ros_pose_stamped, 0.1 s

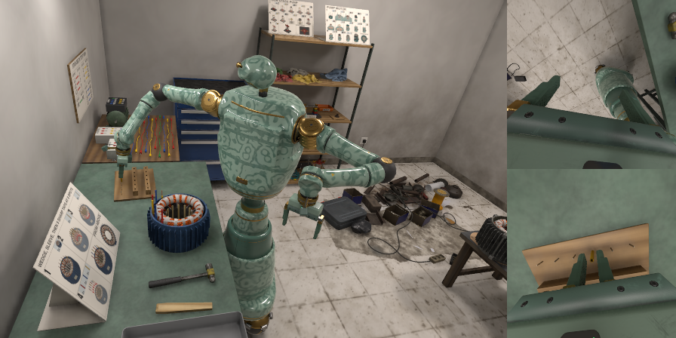R 292 -630 860, 12 -10 -99, -65 -76 0, 20. L 338 358 1040, -1 -1 -100, 0 -100 1, 110. Base. Camera 1245 585 1772, -78 -38 -49, -49 86 11
right_pose: {position: {x: 0.2918, y: -0.6302, z: 0.8597}, orientation: {x: 0.935, y: -0.346, z: 0.074, w: 0.026}}
right_gripper: {position: 0.0199}
left_pose: {position: {x: 0.3381, y: 0.3581, z: 1.0397}, orientation: {x: 1.000, y: 0.001, z: -0.003, w: 0.003}}
left_gripper: {position: 0.1100}
base: {forward: 0.0000, left: 0.0000, turn_left: 0.000}

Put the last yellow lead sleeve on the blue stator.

right_pose: {position: {x: 0.2921, y: -0.6302, z: 0.8573}, orientation: {x: 0.935, y: -0.346, z: 0.074, w: 0.026}}
left_pose: {position: {x: 0.3380, y: 0.3583, z: 1.0397}, orientation: {x: 1.000, y: 0.001, z: -0.003, w: 0.003}}
